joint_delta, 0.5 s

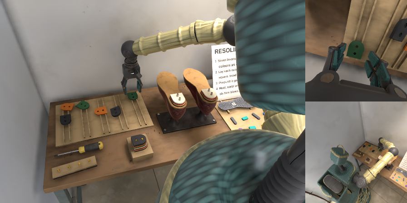R joints 105 22 54 78 -68 -65 53, 879 -99 68, -1 0 -100, 13 99 0, 64. Torso joints 639. Base. Camera 2 204 822, 66 -32 -67, -41 -91 3

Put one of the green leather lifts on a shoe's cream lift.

R490498497498490511504500 B500500500
